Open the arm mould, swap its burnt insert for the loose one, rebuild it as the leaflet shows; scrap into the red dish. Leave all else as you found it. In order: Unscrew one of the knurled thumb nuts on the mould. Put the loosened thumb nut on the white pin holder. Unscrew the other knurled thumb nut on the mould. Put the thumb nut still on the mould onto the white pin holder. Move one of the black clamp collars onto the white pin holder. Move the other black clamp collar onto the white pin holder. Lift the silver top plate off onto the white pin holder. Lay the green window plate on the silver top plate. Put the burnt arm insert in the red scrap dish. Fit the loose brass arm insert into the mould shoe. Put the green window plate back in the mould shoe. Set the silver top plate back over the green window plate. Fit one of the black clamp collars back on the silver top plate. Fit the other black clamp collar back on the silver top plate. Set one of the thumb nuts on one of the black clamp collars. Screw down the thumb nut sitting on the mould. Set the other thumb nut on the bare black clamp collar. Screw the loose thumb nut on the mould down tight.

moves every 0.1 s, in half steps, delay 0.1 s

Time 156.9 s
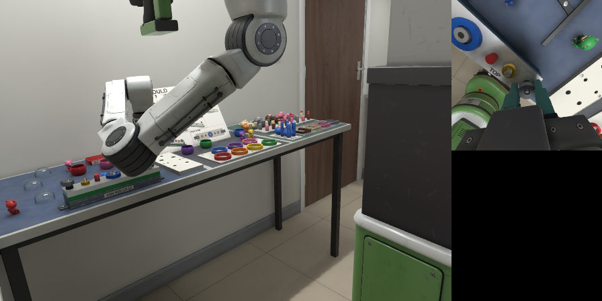C516 R433573496500600500459500591029e447544419

R500498498500376498500e507508505
R500498500500378500510e500500500
R500498500500408500507e498498500
R500498500500456500500
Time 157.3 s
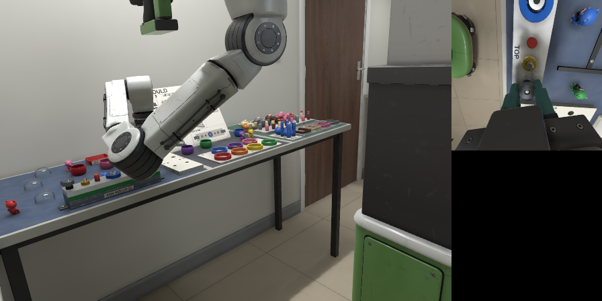C516 R433573496500600500408500540029e448545420

R500498500500488500500
hold
R502500500
hold
hold
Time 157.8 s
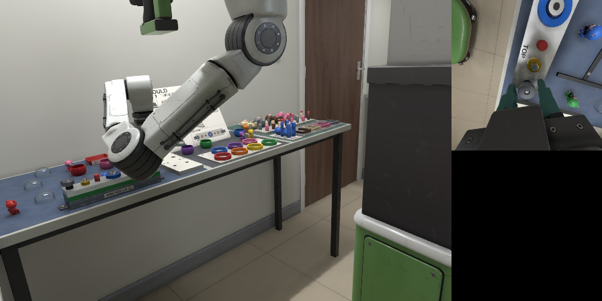C516 R433573496500600500408500538039e448545420

hold
hold
hold
R500500502500548500500e462438475
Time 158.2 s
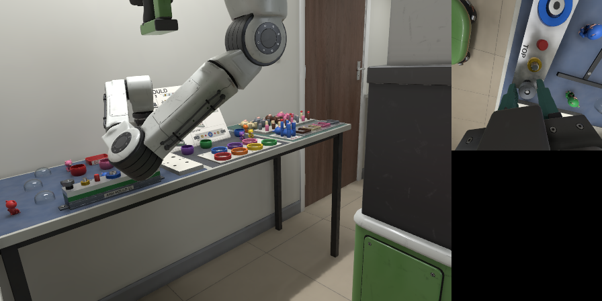C516 R434573496500600500408500538036e448545420

R500500500500596500500e447406467
R499498496498618500500
R500498500500622500500e476448486
R500498500500622500500
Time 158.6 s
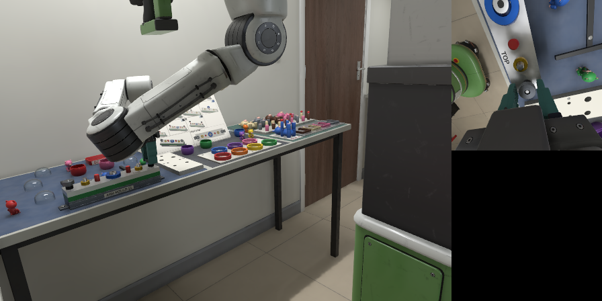C516 R434573496500600500461500592036e439529415

R500498498500624500500e481454491
R500500500500624498500
R500500500500624500500
R500500500500624500500e484458497
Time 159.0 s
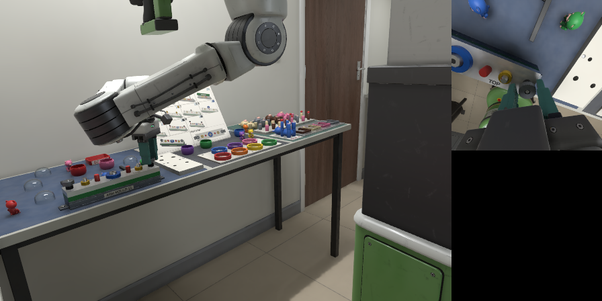C516 R433573496500600500548500588036e436521414

R500498500500624500500
R500498500500622500500
R502500500500622500500e490466500
R500498500500622500500
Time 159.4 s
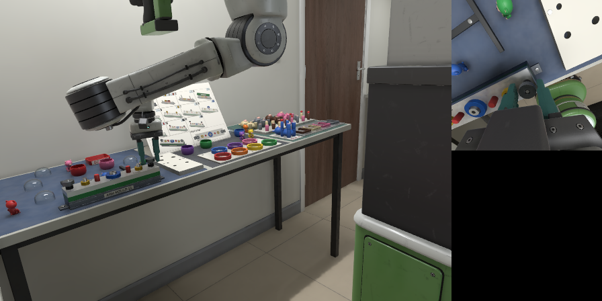C516 R434573496500600500600500507036e433513413

R500498498500620500500e496484499
R502500498500620500500
R500500500500622500500
R500498500500624500500e491468503
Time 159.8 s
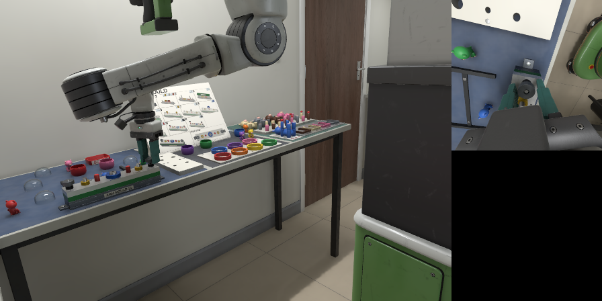C516 R434573496500600500576500435036e432509413

R500500500500624500500
R500500500500624500500
R500498500500622500500e494472501
R500498500500620500500e500498502
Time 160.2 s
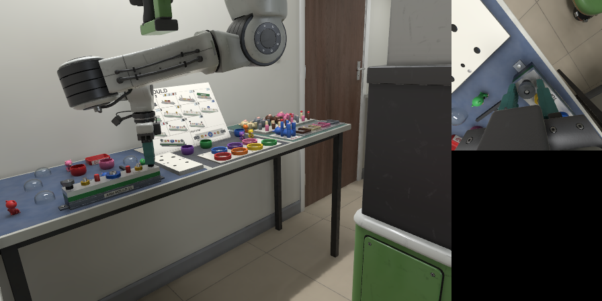C516 R434573496500600500486500401036e431503414

R500500500502620500500
R500500500502618500500
R500498498500618500464
R500498500500588500500e500502500
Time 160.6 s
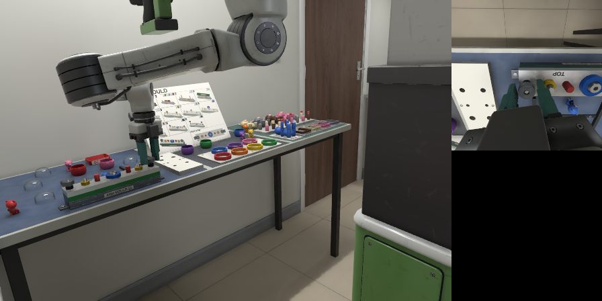C516 R434573496500600500422500437036e430502414

R500500500500542500500
hold
hold
hold
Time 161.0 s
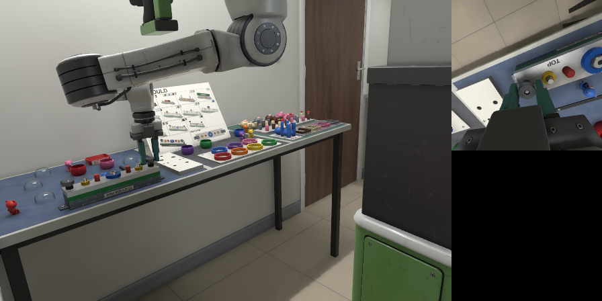C516 R434573496500600500412500453029e431503414

hold
R500500500500468500500
R500500500500420500500
R500500500500388500500
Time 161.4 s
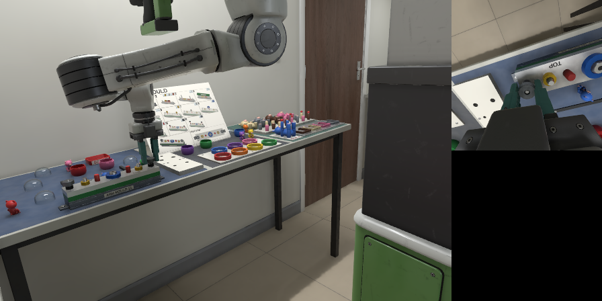C516 R434573496500600500427500431029e431505414

R500500500500378500500
R500500500500376500500
R500500500500376500500e508528499
R500500500500376500500
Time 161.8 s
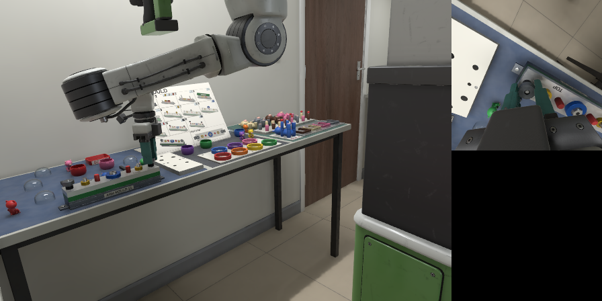C516 R434573496500600500508500400029e433512413

R498500500500376500500
R498500498500376500500e510530500
R500500498500376500500
R500500498500376500500
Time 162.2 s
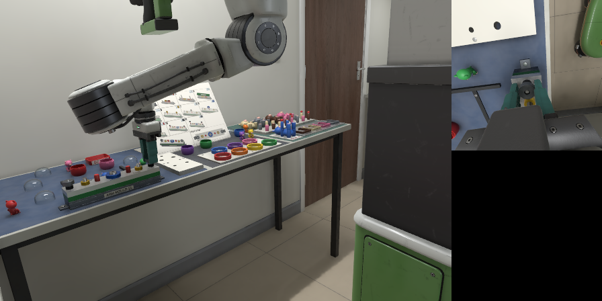C516 R434573496500600500583500444029e435518413

R500500498500376500500
R500500498500376500500e514536502
R500500498500376498500
R500500498500376498500
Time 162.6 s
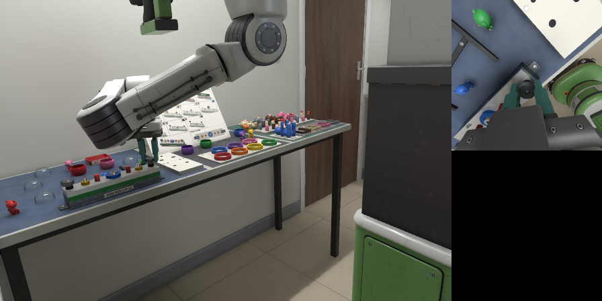C516 R433573496500600500595500530029e438527414

R500498498500376500500
R500498498500376500500e520542512
R500498498500376500500
R500498498500378500500
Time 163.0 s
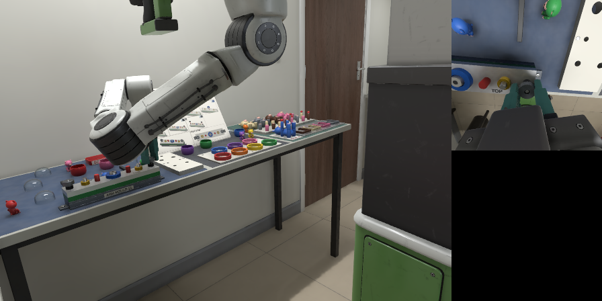C516 R434573496499600500525500597028e443536417

R500498500500378498500e526546516
R500498500500376498500e524540516
R500498498500376500500e514524511
R500498498500376500500e506508503
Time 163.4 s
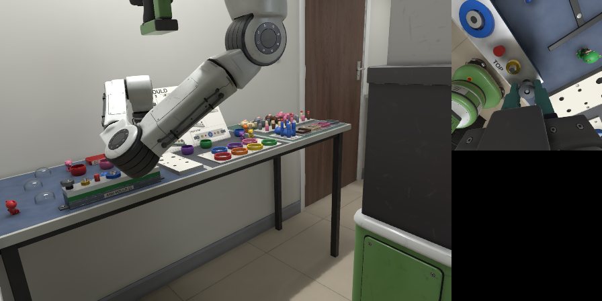C516 R434573496500600500449500586028e447544420

R500498498500376500510e500500500
R500500498500408500508e500498500
R500500500500456500500
hold
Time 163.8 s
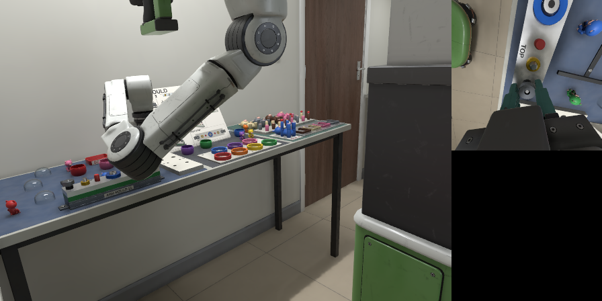C516 R433573496500600500408500539038e448545420

hold
hold
hold
hold
R500498500500548502500e463438476
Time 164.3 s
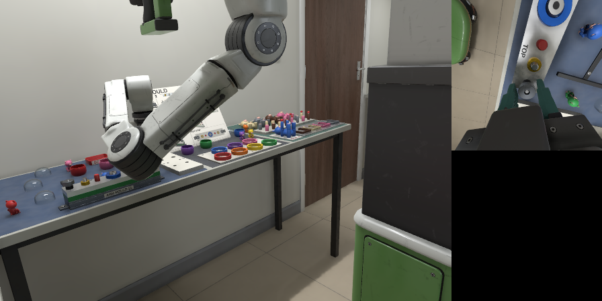C516 R433573496500600500408500539036e448545420

R500498500500596502500e447408465
R499498496500618500500
R502500500500622498500e476448486
R502498500500622498500
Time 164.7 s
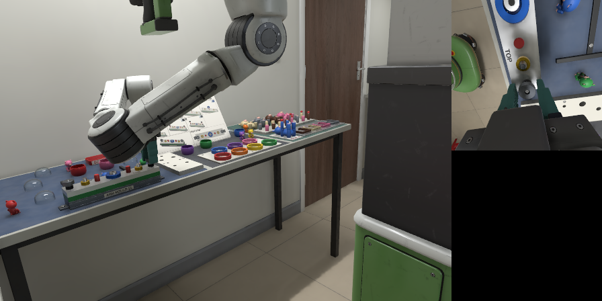C516 R434573496500600500451500587036e439529415

R500498500500622500500e481454493
R500500500500624500500
R500500498500624500500
R502500500500624500500e486462498
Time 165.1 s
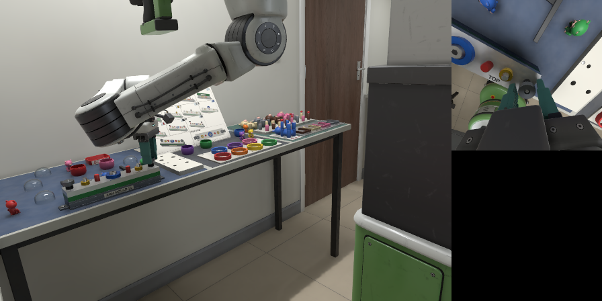C516 R434573496500600500537500593036e436521414

R500498500500624500500
R500498500500624500500e486458498
R500500500500622500500
R500498500500622500500
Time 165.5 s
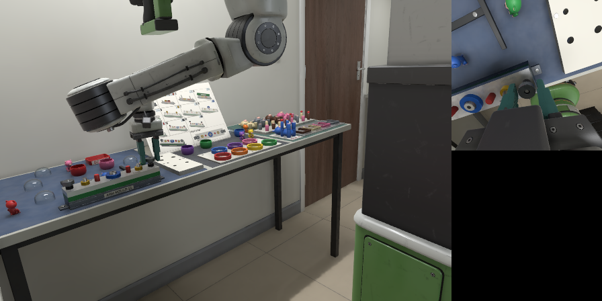C516 R434573496500600500596500528036e433512413

R502498500500620498500e496486499
R502498500500620500500
R500500500500622500500
R500500500500624500500
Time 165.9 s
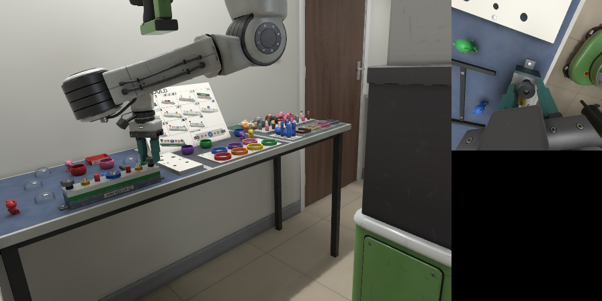C516 R434573496500600500576500435036e432509414

R500500500500624500500e493474503
R500500500502622500500
R500498500500622500500e493472503
R500498500500622500500e498494498
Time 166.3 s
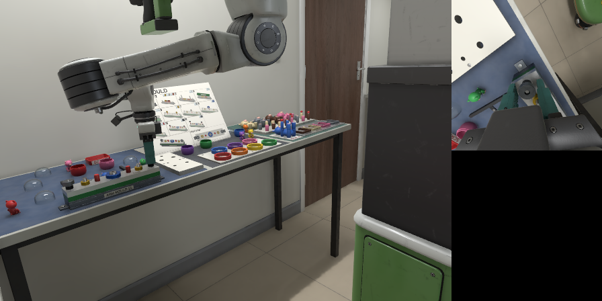C516 R434573496500600500509500400036e431503414

R502500500500620500500
R500500498500618500500
R500498498500618500464e498490498
R500498500500588500500e502508500
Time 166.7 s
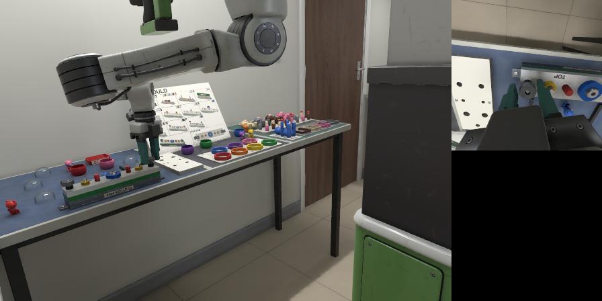C516 R434573496500600499429499429036e430502415

R500500502500542500500
hold
R502500500
hold
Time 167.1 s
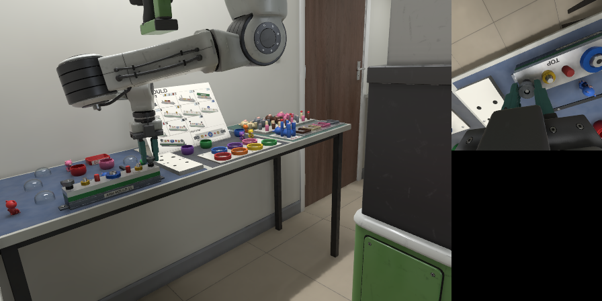C516 R434573496500600499412499453027e431503415

hold
R502500500500468498500
R502500500500420498500
R502498500500388500500
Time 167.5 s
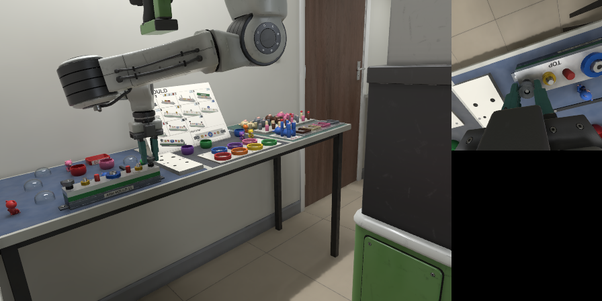C516 R434573496500600499427500432027e431505414

R502498500500378500500e506526499
R502498500500374500500
R502498500500374500500
R502498500502376500500e509528497
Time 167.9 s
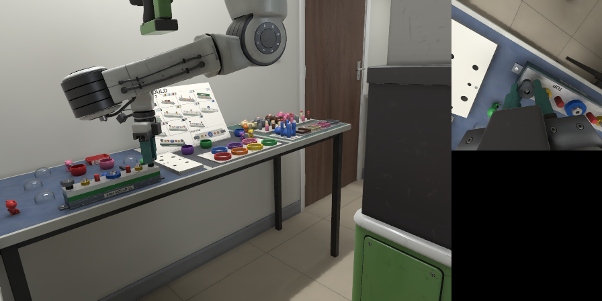C516 R434573496500600499507499400027e433512414

R502496500500376500500
R502496500500374500500
R502496500502374500500
R502496500500376500500e512534500
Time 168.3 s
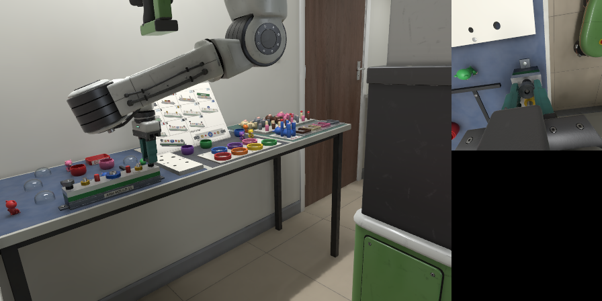C516 R434573496500600500588500453027e435519414

R502496500500376500500
R502494500500374500500
R502494500500374500500
R502494500500376500500e517538507
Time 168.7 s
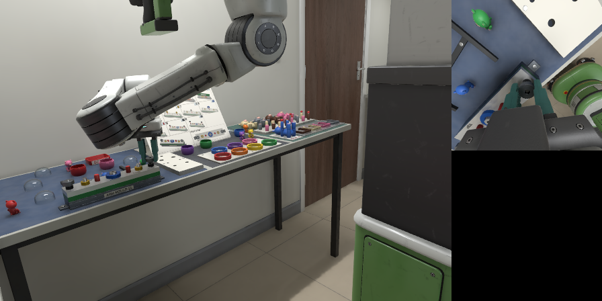C516 R434573496500600500592500540027e438527414

R502494500500376500500
R502494500500376500500
R502492500500374500500e520542513
R502492500500374500500e520540515
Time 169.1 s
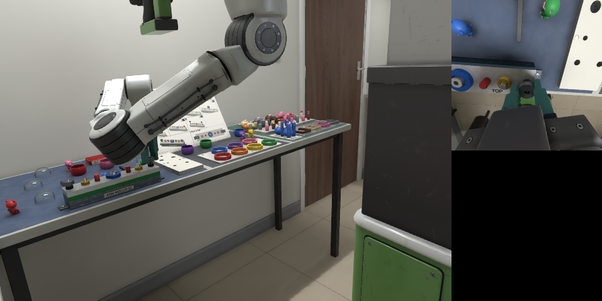C516 R434573496500600500537500593027e443536417

R502492500500376500500e521542518
R500498500500408500500e518534515
R502500500500456500500
hold
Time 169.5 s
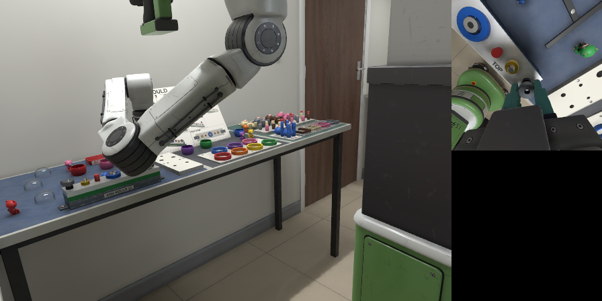C516 R434572496499600500473500596027e446542419

hold
R500496500
R500482500e486480498
R502466500500506500500e473456493
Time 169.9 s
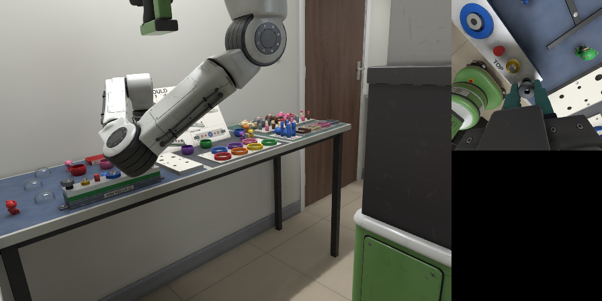C516 R434571496500600500473500596027e445541419

R509462506500530500500e457424489
R516466511500560500500e447398487
R522478514500582500500e445376491
R526492516500592498500e459398501
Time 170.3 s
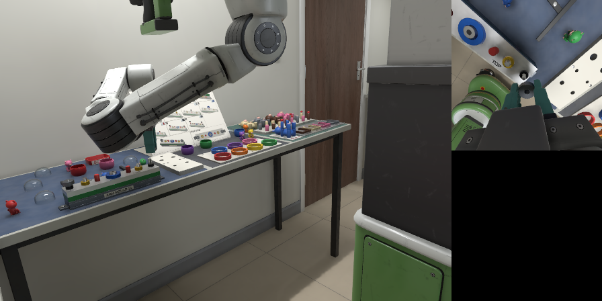C516 R437564498499600500511500599027e435521417

R528500517500596498500e476438508
R528504517500596498500e487472516
R528504517500596500500e490484521
R526502516500596500500e490482521
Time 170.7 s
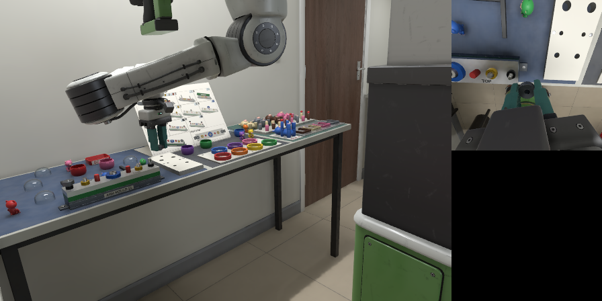C516 R442565502500600500572500569027e431512420

R525502518500596500500e489480518
R526502516500596500500e490482523
R527504519500596500500e491486527
R528506517500596500500e492486523
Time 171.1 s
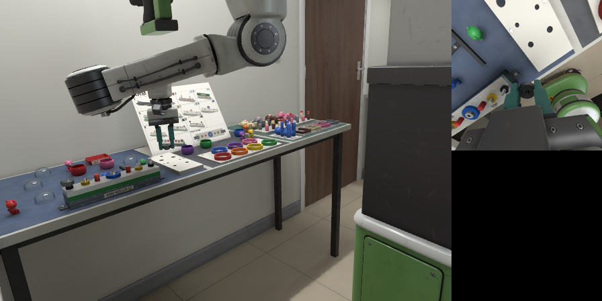C516 R448565505500600500600500506027e429508425

R528508517502596500500e494486525
R526514516500596500500e494490525
R526534516500594500500e500516524
R522552514500584500500e505530521
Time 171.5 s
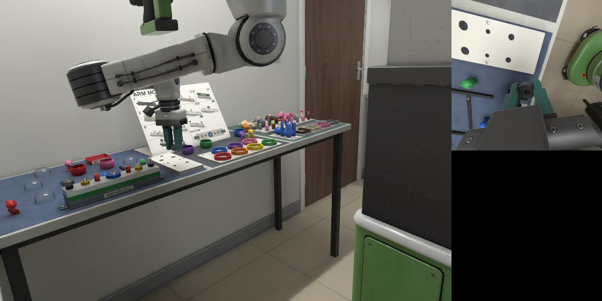C516 R453570509500600500581500441027e428507431

R515568509500552500500e508536515
R506570503500520500500
R502556500
R500536500502500500512
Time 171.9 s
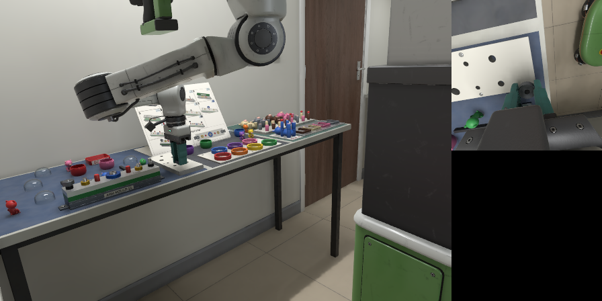C516 R455584510500600500564500423027e429515433

R500518500
hold
R500502500
hold
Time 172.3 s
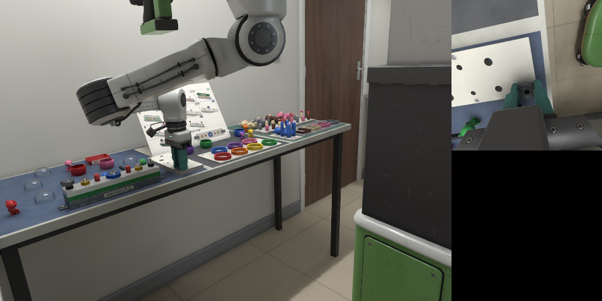C516 R455586510500600500564500423035e430516432

hold
hold
hold
R500484500
R500466500
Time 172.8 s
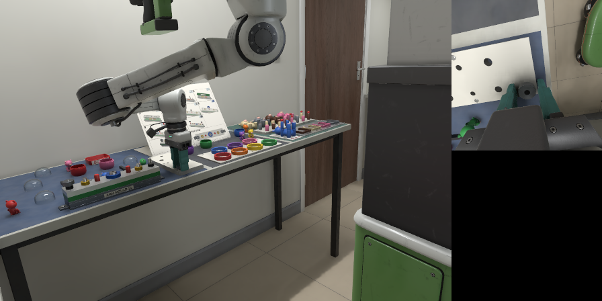C516 R455585510500600500564500423039e430516432

R500438500
R495418495498502500503
R473422479498510500500
R448442459500520500500
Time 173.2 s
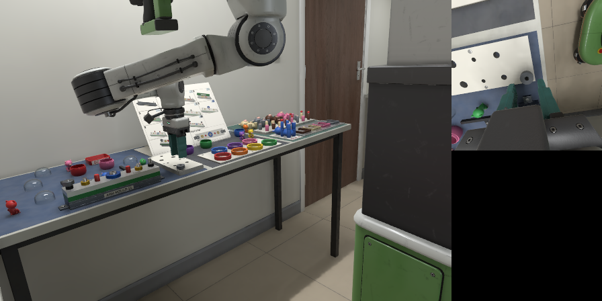C516 R453570509500600500562500422039e428508430

R428468443500528500500e506462426
R419488438500532500500e513470423
R416498435500534500500e521496422
R415498435500534500500e526516427
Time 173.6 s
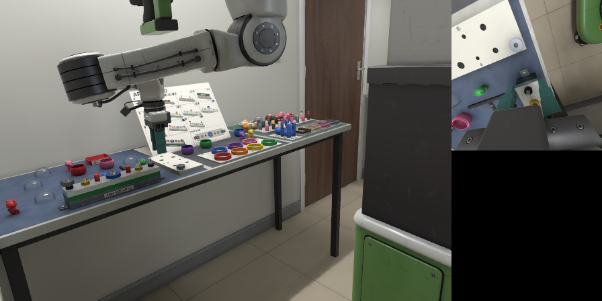C516 R435566494500600500540500409042e431503414

R417498436500532500500e525508435
R417498436500532500500e522490443
R417498436500534500500
R417498436500534500500
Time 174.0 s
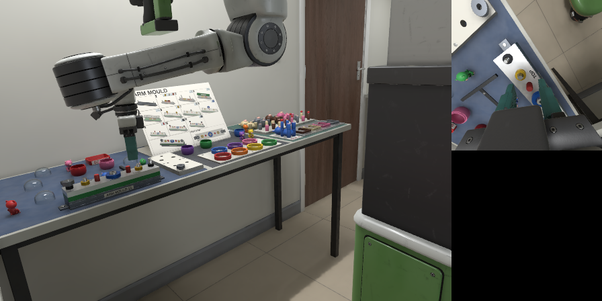C516 R419566482501600500521500402042e436502401

R415498435500534502500
R415496435500534502500
R417498436500534502500e510484479
R417498436500534500500e507484485
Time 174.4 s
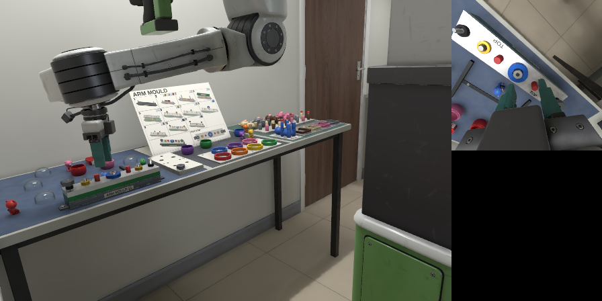C516 R402565468500600500496500400042e439500395

R419498438500532500500e506488487
R426498443500530502500
R448506461500520502500
R473512479500512500500
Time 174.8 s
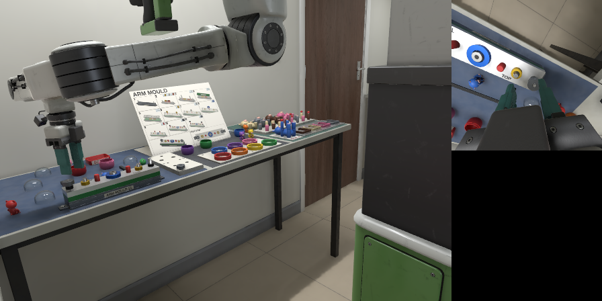C516 R387565457500600500476500403042e440499394

R491510492
hold
R500500500
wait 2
R502514500500504502500
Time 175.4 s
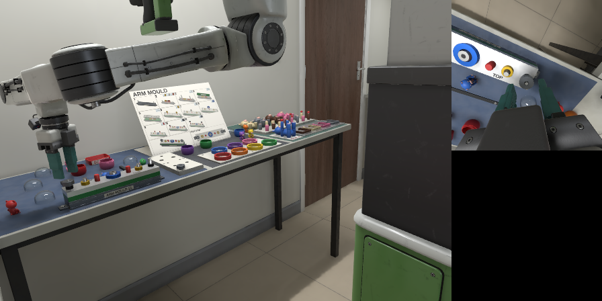C516 R386567455500600500474500403042e440500394

R502528500500508502500
R502534502500508500500
R500530502500508500460
R500520500500506500460
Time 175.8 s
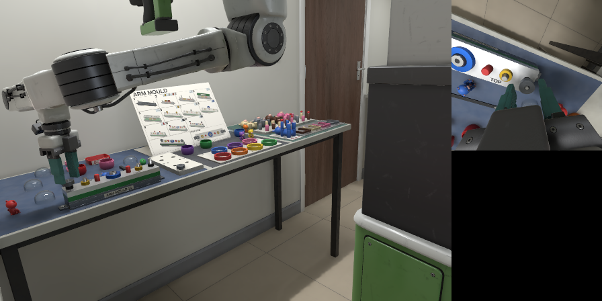C516 R386573456500600500469500405042e440503394

R500508500500502500460
hold
hold
R502498500500500500468
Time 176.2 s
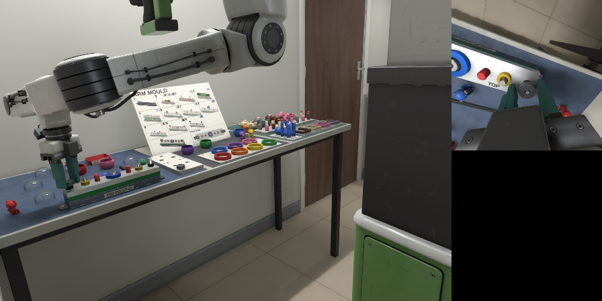C516 R386574456500600500468500405029e440504394

R502498500
hold
R502498500500492500500
R502498500500450500500e500498500
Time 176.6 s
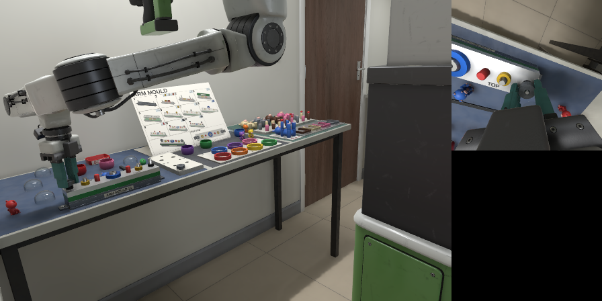C516 R386574456500600500468499405028e440504394

R502498500500404500500
R502498500500380500500e500506502
R502498500500376500500
R502498500500374500500
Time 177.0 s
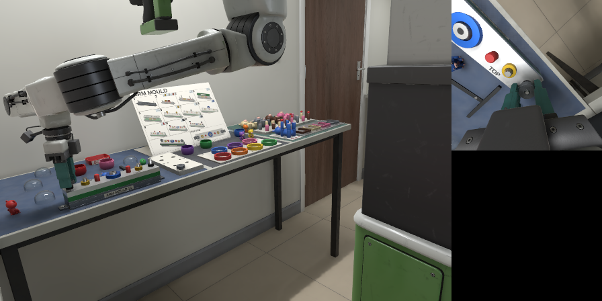C516 R386574456500600499534499406028e440505395

R502498500500374500500e502510500
R502498502502374500500
R502498502502376500500
R502498502500376500500e502512502
